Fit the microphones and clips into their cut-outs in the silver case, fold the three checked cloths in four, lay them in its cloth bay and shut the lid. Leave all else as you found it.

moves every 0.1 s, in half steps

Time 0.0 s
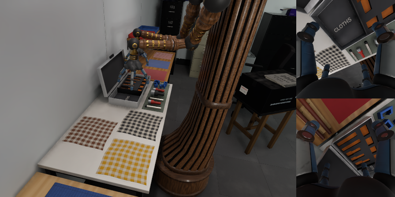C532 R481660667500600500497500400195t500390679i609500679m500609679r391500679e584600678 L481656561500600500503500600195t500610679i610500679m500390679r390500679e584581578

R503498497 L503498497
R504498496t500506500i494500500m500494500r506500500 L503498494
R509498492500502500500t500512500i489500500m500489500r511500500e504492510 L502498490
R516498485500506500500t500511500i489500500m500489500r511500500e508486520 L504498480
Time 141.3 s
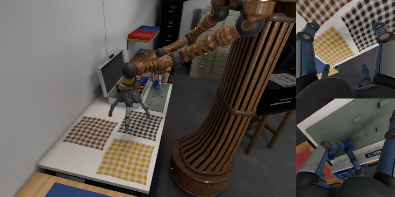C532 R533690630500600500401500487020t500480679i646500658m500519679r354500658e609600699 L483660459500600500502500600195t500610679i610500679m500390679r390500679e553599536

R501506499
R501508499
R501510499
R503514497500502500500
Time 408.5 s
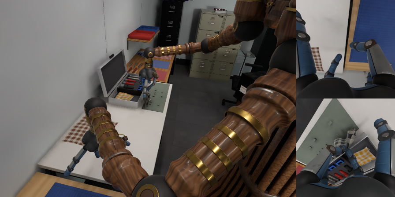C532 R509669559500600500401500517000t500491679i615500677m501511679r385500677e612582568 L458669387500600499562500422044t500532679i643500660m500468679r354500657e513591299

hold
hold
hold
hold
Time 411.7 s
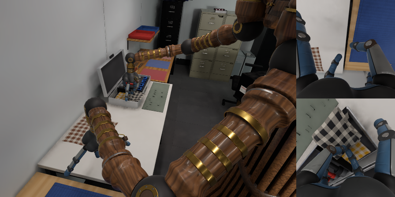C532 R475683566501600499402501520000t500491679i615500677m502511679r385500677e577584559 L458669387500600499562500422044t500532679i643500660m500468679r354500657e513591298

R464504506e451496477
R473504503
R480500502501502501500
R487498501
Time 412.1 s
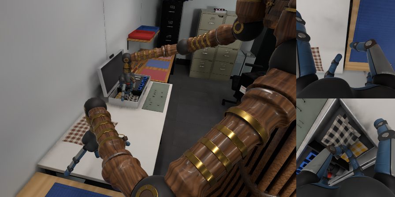C532 R469684567501600499402501521000t500491679i615500677m502511679r385500677e569583555 L458669387500600499562500422044t500532679i643500660m500468679r354500657e513591298

R496498501
hold
hold
hold
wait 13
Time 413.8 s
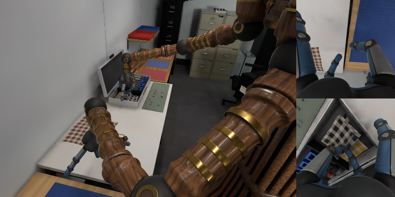C532 R468684567500600500402500521000t500491679i615500677m502511679r385500677e568583555 L458669387500600499562500422044t500532679i643500660m500468679r354500657e513591298

hold
hold
hold
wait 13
R499500499
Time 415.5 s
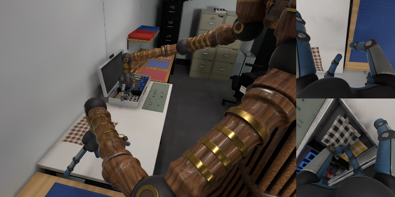C532 R468684567500600500402500521000t500491679i615500677m502511679r385500677e568583555 L458669387500600499562500422044t500532679i643500660m500468679r354500657e513591298

R493502498
R489506500
R484510501
R483512502
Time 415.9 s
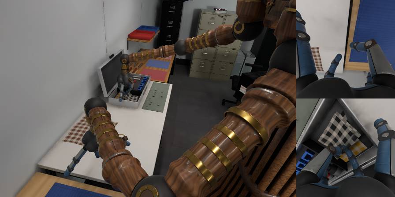C532 R465687568501600499402501521000t500491679i615500677m502511679r385500677e564583552 L458669387500600499562500422044t500532679i643500660m500468679r354500657e513591298

R483512499
R487508501
R493504501
hold
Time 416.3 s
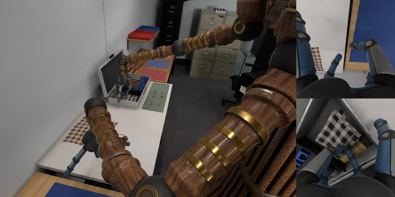C532 R462689568501600499402501521000t500491679i615500677m502511679r385500677e559584549 L458669387500600499562500422044t500532679i643500660m500468679r354500657e513591298

hold
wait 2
Rt500521486i501500500m498471480
Rt500514490i508500496m498479486r492500496
Rt500499496i517500491m498496495r479500489
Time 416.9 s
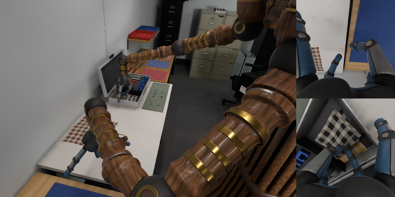C532 R462689568500600500402500521000t500491679i617500676m502511679r383500676e559584549 L458669387500600499562500422044t500532679i643500660m500468679r354500657e513591298

Rt500489500i522500487m498509500r476500486
Rt500488500i520500487m498512501r479500485
Rt500489502i515500488m499513503r489500491
Rt500496501m500506502r493500494
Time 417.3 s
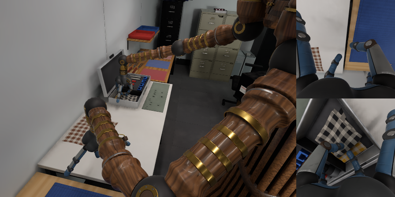C532 R462689568500600500402500521021t500479679i641500662m500520678r358500661e559584549 L458669387500600499562500422044t500532679i643500660m500468679r354500657e513591298

Ri505500496m500501500
Rt500501500m500499500
Rr499500499
hold
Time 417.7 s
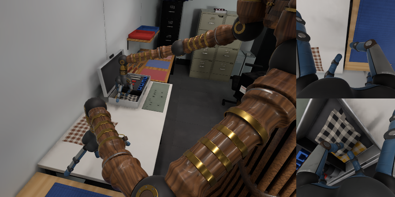C532 R462689568500600500402500521023t500479679i646500657m500521679r354500658e559584549 L458669387500600499562500422044t500532679i643500660m500468679r354500657e513591298

R499498499
R496498498
R493494498
R490492501
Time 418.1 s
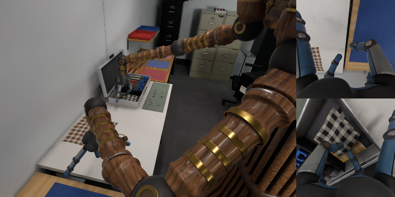C532 R461689569500600500402500521023t500479679i646500658m500521679r354500657e558583548 L458669387500600499562500422044t500532679i643500660m500468679r354500657e513591298

R489490500
R490488498
R496490501
hold
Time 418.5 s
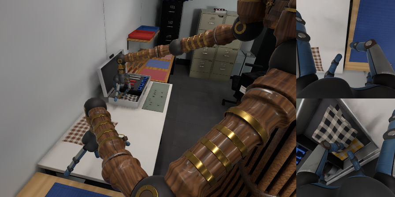C532 R458687569500600500402500521023t500479679i646500658m500521679r354500657e555582546 L458669387500600499562500422044t500532679i643500660m500468679r354500657e513591298

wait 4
R504496499
hold
hold
hold
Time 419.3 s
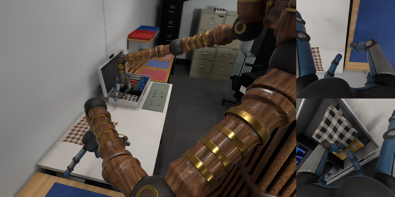C532 R458687569500600500402500521023t500479679i646500658m500521679r354500657e555582547 L458669387500600499562500422044t500532679i643500660m500468679r354500657e513591298

R503492497t500495500m500505500
R502484496t500490500m500511500
R502472496
R502464493t500494500
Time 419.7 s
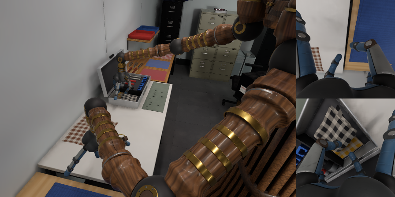C532 R458683569500600500402500521041t500470679i646500658m500530679r354500657e556581548 L458669387500600499562500422044t500532679i643500660m500468679r354500657e513591298

R503458486500498500500e501480513
R508454476500494500500e507480516
R512456472500492500500e512486516
R512458466500490500500
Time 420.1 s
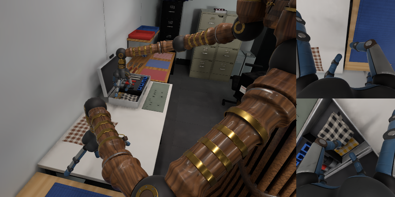C532 R460674564500600501401500517044t500468679i646500658m500532679r354500657e561578553 L458669387500600499562500422044t500532679i643500660m500468679r354500657e513591298

R514460465499488499500
R513462464499490499500
R511468468499492499500
R509474472499492499500
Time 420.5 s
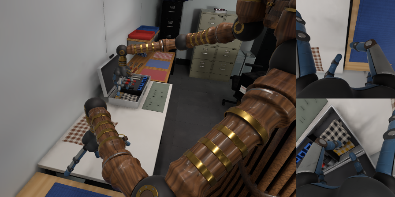C532 R462667557500600501400500509044t500468679i646500658m500532679r354500657e565576557 L458669387500600499562500422044t500532679i643500660m500468679r354500657e513591298

R509480481499494501500
R508486488499496501500
R504492493
hold
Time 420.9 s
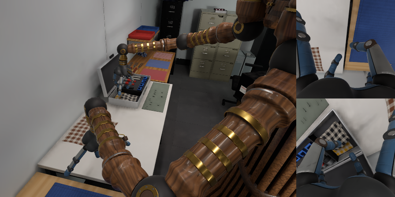C532 R463664555499600500400499507044t500468679i646500658m500532679r354500657e567576558 L458669387500600499562500422044t500532679i643500660m500468679r354500657e513591298

hold
R498494489t500499500m500501500 L497498506500498500500t500501500m500499500
R494492479500502500500 L492494512500494500500
R487490466501506499500e474492486 L485492522500490500500
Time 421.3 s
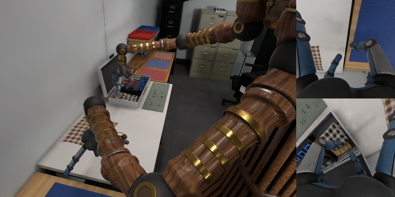C532 R462664552500600500400500508045t500467679i646500658m500532679r354500657e566576557 L457668389500600499565499424045t500533679i643500660m500468679r354500657e512591300

R482488454501508499500e464492482 L479490533501486501500
R475484441500508500500e463496477 L472488543501482501500
R471484431500510500500e458498473 L467484550501480501500
R471482428500510500500e456498470 L464482553500478500500
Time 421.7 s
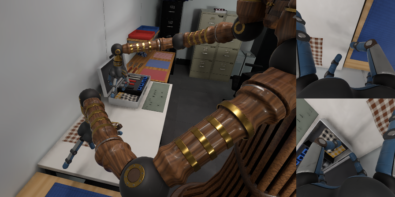C532 R455661539500600500401500515046t500467679i646500658m500533679r354500657e559574554 L450666400500600500575500434046t500533679i643500660m500467679r354500657e507590310

R470482427500510500500e455498466 L464482553500478500500
R469484428500510500500e452498463 L466484551501478501500
R467486430500510500500e449496460 L467484553503478503500
R463486431499510501500e449496457 L467484553501478501500
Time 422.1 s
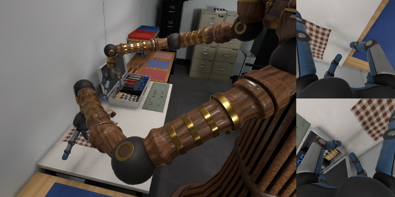C532 R447658523500600500403500523046t500467679i646500658m500533679r354500657e550573547 L442662412501600500585499448046t500533679i643500660m500467679r354500657e500588323

R460490431499510501500e447496451 L466482551501478501500
R457494433500510500500 L466484551501480501500
R454496436500510500500 L466484551501482501500
R454496436500510500500 L466484551500488503500
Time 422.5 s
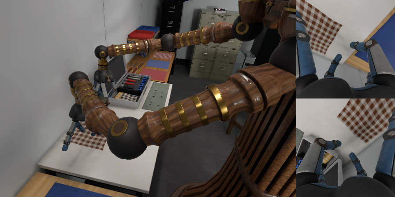C532 R437657509501600500405501531046t500467679i646500658m500533679r354500657e539573537 L433659424501600500592499461046t500533679i643500660m500467679r354500657e495584337

R455498438501510501500 L466486551
R461498446501508501500 L464486553
R469498455500508503500e459490448 L464488553
R477496467500506503500 L464492553
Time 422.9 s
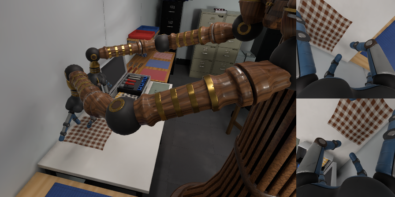C532 R428657498501600500407501537046t500467679i646500658m500533679r354500657e530571525 L425657436501600500592499462046t500533679i643500660m500467679r354500657e492578353

R487496480 L464494550
R496496490 L467496544
L473496536
L482496525
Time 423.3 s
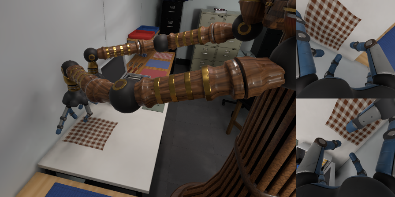C532 R427657496500600500407500538046t500467679i646500658m500533679r354500657e528570522 L418657445501600500592499462046t500533679i643500660m500467679r354500657e491572370

L491496514
L497498503
L501498499501500501500
hold
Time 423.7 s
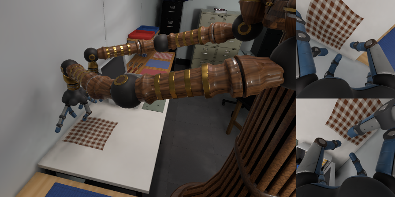C532 R427657496500600500407500538046t500467679i646500658m500533679r354500657e528570523 L416657447500600500592500462046t500533679i643500660m500467679r354500657e492571375

hold
R503498497
hold
L503498494
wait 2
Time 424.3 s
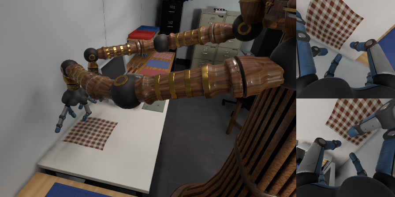C532 R427657496500600500407500538046t500467679i646500658m500533679r354500657e528571523 L416657446500600500592500462046t500533679i643500660m500467679r354500657e492571374

hold
R503500497 L504500496
R503510497e491510484 L504510496e500504514
R503524497e489526485 L504524496e500518514
R501538499e491538484 L503538497e502534517
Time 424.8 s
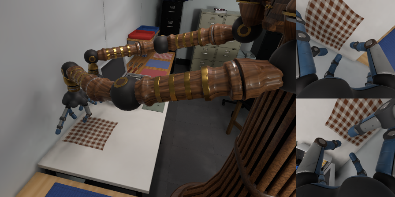C532 R427660496500600500407500538046t500467679i646500658m500533679r354500657e528573522 L416660446500600500593500462046t500533679i643500660m500467679r354500657e491573374

R501548499500502500500e491544481 L503546497e505540523
R503546497e492544483 L504546499e505540523
R503542497e492542486 L503542497e504538519
R504540499e492542486 L504542496e502540517
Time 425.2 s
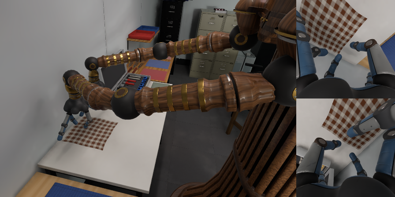C532 R427671496501600500408501538046t500467679i646500658m500533679r354500657e527583522 L416671446500600500592500462046t500533679i643500660m500467679r354500657e492583374

R504538499e492542486 L504540496e502540517
R503538497e492542486 L504540496e504540519
R503540497e491542484 L503540497e504538519
R503538497e491542484 L503538497e502538517
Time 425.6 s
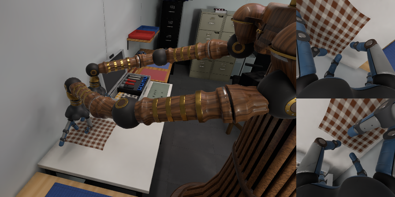C532 R427680496501600500408501538046t500467679i646500658m500533679r354500657e527593522 L416681446500600500592500462046t500533679i643500660m500467679r354500657e492593375

R501538499e492542486 L503536497e502538517
R501536499e491540487 L504536496e502538514
R503528497e490536490 L503528497e501534513
R503514497e493524490 L503516497e501522513
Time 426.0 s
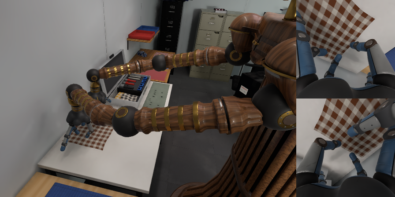C532 R427689496501600500408501538046t500467679i646500658m500533679r354500657e527602522 L416689446500600500593500462046t500533679i643500660m500467679r354500657e491602374

Re493508487
hold
hold
hold
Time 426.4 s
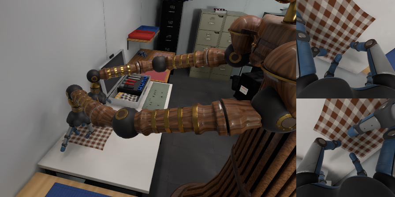C532 R427689496500600500408500538046t500467679i646500658m500533679r354500657e527603522 L416689446500600500592500462046t500533679i643500660m500467679r354500657e491602374

hold
R503506497 L503504497
R504512499 L506510497
R506522500 L507522499
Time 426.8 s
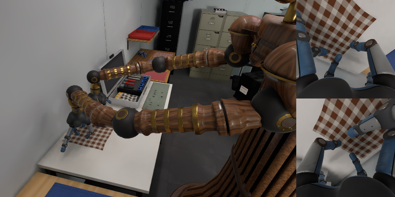C532 R427691496501600500408501538046t500467679i646500658m500533679r354500657e528604522 L416691446500600500592500462046t500533679i643500660m500467679r354500657e492603374

R506528500 L506530497
R504534499 L507532499
R506532500 L507530499
R506524500501498501500 L506524500
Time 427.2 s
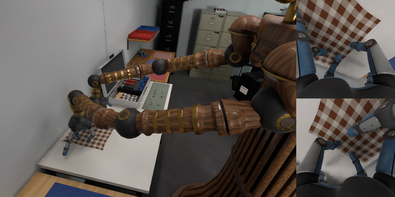C532 R428697497501600500408501538046t500467679i646500658m500533679r354500657e528607520 L417697447501600500593499462046t500533679i643500660m500467679r354500657e493606377

R504514499 L504514499
L504504496
R503500497
L504498496
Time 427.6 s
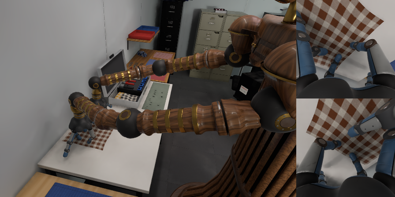C532 R428700497500600500407500538046t500467679i646500658m500533679r354500657e528608520 L417700447500600500592500462046t500533679i643500660m500467679r354500657e494607378

hold
hold
R503500497 L504500496
R503502497 L504502496
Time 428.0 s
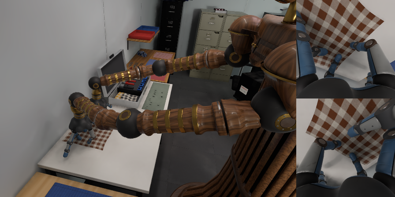C532 R428701497500600500407500538045t500468679i646500658m500533679r354500657e528608519 L417701447500600500592500462046t500533679i643500660m500467679r354500657e494607378

L504504496
R501502499 L503504497
R501504499 L503504497
L504506499
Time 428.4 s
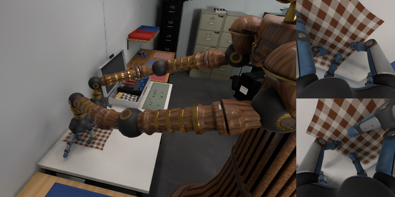C532 R428701497500600500407500538045t500468679i646500658m500533679r354500657e528608519 L417701447500600500593500462045t500532679i643500660m500468679r354500657e494607379

hold
Rt500499500
L504504496t500501501
R503504497 Lm500499501
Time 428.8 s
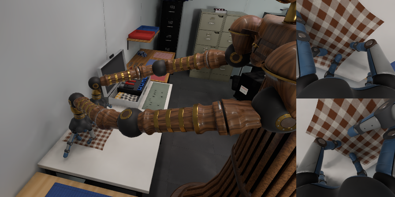C532 R428701497500600500407500538045t500467678i646500658m500532679r354500657e528608519 L417701447500600500593500462044t500532679i643500660m500468678r354500657e494607380

R503504497 Lt500502501
Rt500499501 Lm499498501
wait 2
Rt500504500m500495500 Lt500496500i503500497m500504500
hold
Rt500504500 Lt500495500m500505500
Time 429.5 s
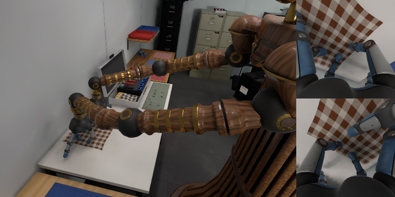C532 R428701497500600500407500538037t500471678i646500658m500529679r354500657e528608519 L417701447500600500593500462037t500528678i643500660m500471678r354500657e494607380

Rt500504500m500495500 Lt500496500i503500497m500504500
Rt500503501m500496500 Lt500496501m500504501
Rt500503501m500496500 L504504499t500497501m500504501
Rt500503501m500496500 Lt500496501m500504501
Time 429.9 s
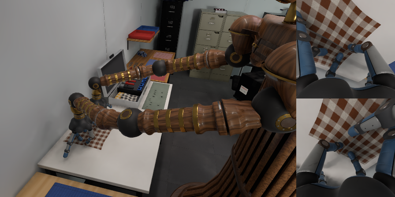C532 R428701497500600500407500538028t500477678i646500658m500524679r354500657e528608519 L417701447500600500593500462026t500523679i642500661m500477679r354500657e494607380

Rt500504500m500496500 Lt500496500m500505500
Rt500504500m500496500 Lt500496500m500505500
R501506499t500503501m500495500 L504506496t500496500m500505500
Rt500503501 Lt500496501m500504501
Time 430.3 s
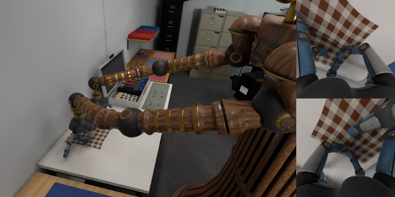C532 R428701497500600500407500538017t500483678i646500658m500519678r354500657e528608519 L417701447500600500593500462013t500516678i642500661m501483678r354500657e494607380

R506504497t500503501m500496500 Lt500497501m500504501
Rt500503501m500496500 Lt500497501m499504501
Rt500503501m500496500 Lt500496500m499504500
R501506499t500503501m500496501 Lt500496500m499505500
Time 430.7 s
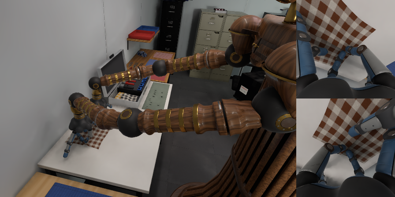C532 R428701497500600500407500538008t500487678i646500658m500515678r354500657e528608519 L417701447500600500593500462005t500512679i642500661m500488679r354500657e494607380

Rt500503501m500496501 Lt500496500m500505500
Rt500503501m500495500 Lt500499499m500502499
R503506497t500504500m500494499 Lt500491495i502500498m500513492r503500503
Rt500500499m500493499 Lt500483489i498500501m500524484r506500505
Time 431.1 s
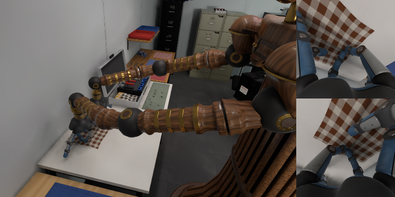C532 R428701497500600500407500538002t500491680i646500658m500512680r354500657e528608519 L417701447500600500593500462000t500510679i641500662m500491678r355500659e494607380

Rt500504497m500493496 Lt500478486i495500504m500530479r508500506
Rt500513493i497500503m500482489r505500505 Lt500479487i493500505r508500506
Rt500521488i493500506m500473481r507500506 Li495500504r508500506
Rt500522486i491500508m500470478r508500506 Li497500502m500528481r508500505
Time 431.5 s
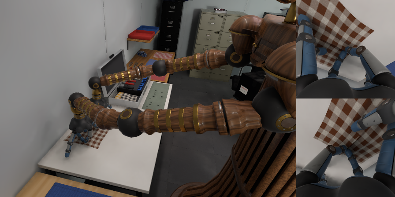C532 R428701497500600500407500538000t500491679i642500661m500510679r359500662e528608519 L417701447500600500593500462000t500510679i630500671m500492678r365500666e494607380

Ri492500506r508500506 L503504497r508500505
Ri492500506r508500506 L503506497i500500499r508500505
Ri493500505r508500505 Li501500499m500528480r508500504
R504506499i497500502r508500505 Lr508500504
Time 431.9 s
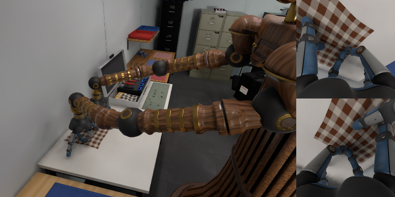C532 R428701497500600500407500538000t500492679i629500671m500510679r369500669e528608519 L417701447500600500593500462000t500510679i625500674m500492678r376500672e494607380

Rr508500505 Lr507500504
Rr508500505
Rr509500505 Lr504500503
Rr508500504 Lr505500503
